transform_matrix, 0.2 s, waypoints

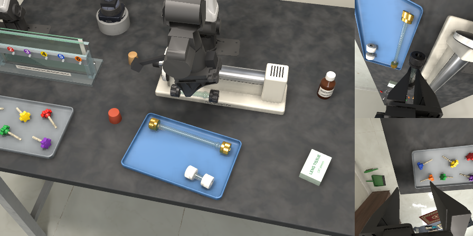R 397 -297 127, 5 1 -100, -4 100 1, 75. L 346 286 125, 2 25 -97, -100 7 -1, 13. Camera 995 392 919, -58 -12 -81, -15 99 -4
right matrix: -0.998 -0.040 0.051 0.397 -0.040 0.999 0.008 -0.297 -0.052 0.006 -0.999 0.127; gripper: 0.075
left matrix: -0.063 -0.998 0.023 0.346 -0.965 0.066 0.253 0.286 -0.254 -0.006 -0.967 0.125; gripper: 0.013

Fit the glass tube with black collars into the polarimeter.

right matrix: -0.998 -0.040 0.052 0.397 -0.040 0.999 0.008 -0.297 -0.052 0.006 -0.999 0.127
left matrix: -0.049 -0.999 0.019 0.306 -0.966 0.052 0.253 0.307 -0.253 -0.006 -0.967 0.132; gripper: 0.011
